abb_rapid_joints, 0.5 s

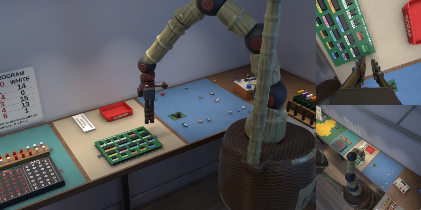R joints -18 16 31 96 0 37 -39, 548 165 80, 0 0 -100, 83 -55 0, 18. Torso joints 246. Base. Camera -520 1213 990, 60 -63 -49, -73 -69 -1
MoveAbsJ [-17.6,16.3,30.7,95.7,-0.1,37.1,-38.8], vmax, fine, tool0;
g_MoveTo 18.0;
Set_torso [245.8];
Set_base [0.0,0.0,0.0];

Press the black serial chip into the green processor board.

MoveAbsJ [-10.7,9.5,33.3,103.7,-0.1,33.5,-3.0], vmax, fine, tool0;
g_MoveTo 27.0;
